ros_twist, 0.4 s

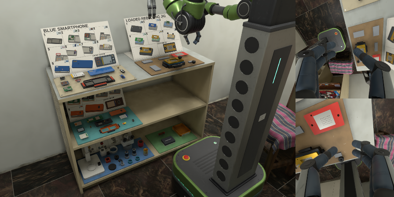R 530 -172 881, 0 -1 -100, -28 -96 1, 32, tips 0 -25 145, 12 24 147, -12 24 147. L 447 222 1116, -11 2 -99, 90 -41 -11, 39, tips 0 28 145, 12 -28 147, -12 -28 146. Base. Camera -633 921 1365, 73 -45 -52, -53 -85 0

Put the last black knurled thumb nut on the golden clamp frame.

right_twist: {linear: {x: 0.040, y: -0.128, z: 0.000}, angular: {x: 0.03, y: 0.00, z: -0.28}}
right_gripper: {position: 0.032}
right_thumb: {thumb_x: 0.000, thumb_y: 0.000, thumb_z: 0.000}
right_index: {index_x: 0.000, index_y: 0.000, index_z: 0.000}
right_middle: {middle_x: 0.000, middle_y: 0.000, middle_z: 0.000}
left_twist: {linear: {x: -0.010, y: -0.271, z: -0.007}, angular: {x: 0.00, y: -0.10, z: -0.61}}
left_gripper: {position: 0.039}
left_thumb: {thumb_x: 0.000, thumb_y: 0.000, thumb_z: 0.000}
left_index: {index_x: 0.000, index_y: 0.000, index_z: 0.000}
left_middle: {middle_x: 0.000, middle_y: 0.000, middle_z: 0.000}
cmd_vel: {linear: {x: 0.000, y: 0.000}, angular: {z: 0.000}}
